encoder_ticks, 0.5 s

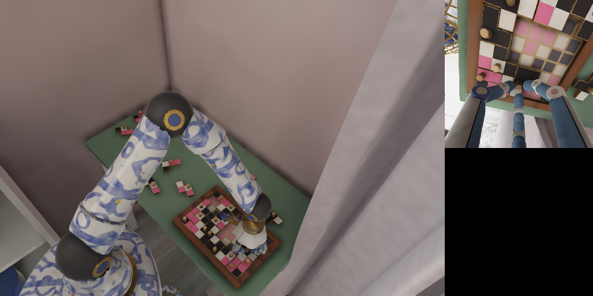R joints 39 48 -42 118 57 37 -58, 173 -384 810, 0 0 -100, 45 -89 0, 18, tips 0 -17 147, 15 9 147, -15 8 147. Torso joints 544. Base. Camera -230 -248 1784, 64 -7 -77, -7 -100 3
2490,2597,1565,3391,2696,2471,1389,18,0,-17,147,15,9,147,-15,8,147,544,0,0,2048

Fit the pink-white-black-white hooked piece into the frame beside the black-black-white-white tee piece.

2408,2535,1582,3456,2656,2429,1273,18,0,-17,147,14,8,147,-14,8,147,545,0,0,2048
